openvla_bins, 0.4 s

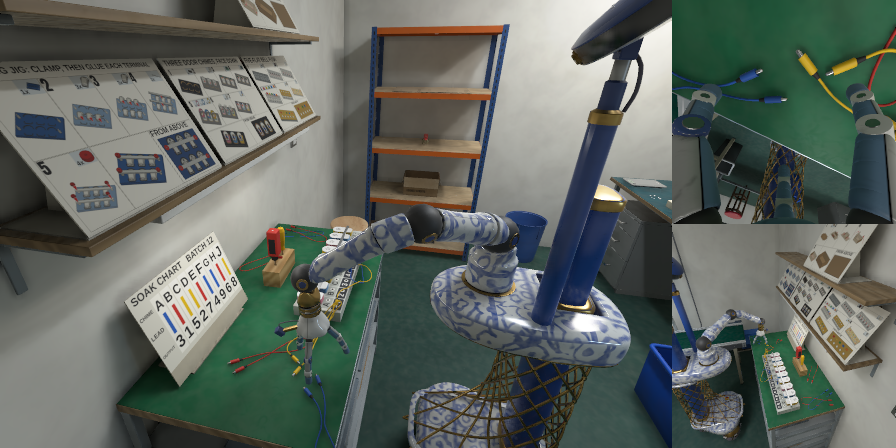R -50 375 999, 12 94 33, 26 -35 90, 142, tips 0 -82 147, 72 41 147, -71 41 147. Base. Camera 837, 0 -90 -43

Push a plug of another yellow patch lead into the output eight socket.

131 150 137 128 128 128 255 128 128 128 128 128 128 128 128 128 128 128 128
